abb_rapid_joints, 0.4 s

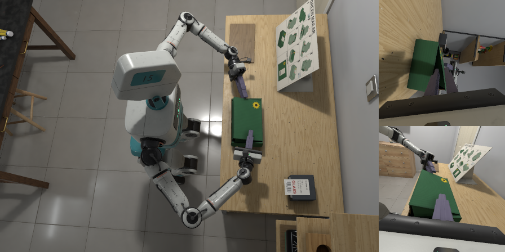R joints 72 53 -85 99 -40 39 108, 494 -46 114, 12 91 -40, 99 -13 1, 0. L joints 37 72 -62 102 -8 43 -5, 457 160 103, 30 -95 -10, 31 -1 95, 17. Torso joints 295. Base. Camera 391 -502 1606, -13 30 -94, 99 8 -11
T_ROB_R: MoveAbsJ [72.1,53.5,-84.7,98.6,-40.4,39.1,107.9], vmax, fine, tool0;
T_ROB_R: g_MoveTo 0.0;
T_ROB_L: MoveAbsJ [37.2,71.7,-62.3,102.5,-8.2,42.8,-4.7], vmax, fine, tool0;
T_ROB_L: g_MoveTo 17.4;
Set_torso [295.0];
Set_base [0.0,0.0,0.0];

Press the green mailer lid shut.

T_ROB_R: MoveAbsJ [71.4,53.6,-85.0,98.9,-40.8,38.7,107.5], vmax, fine, tool0;
T_ROB_R: g_MoveTo 0.3;
T_ROB_L: MoveAbsJ [35.7,77.5,-59.7,94.9,-5.0,55.8,-5.7], vmax, fine, tool0;
Set_base [0.2,0.0,0.0];
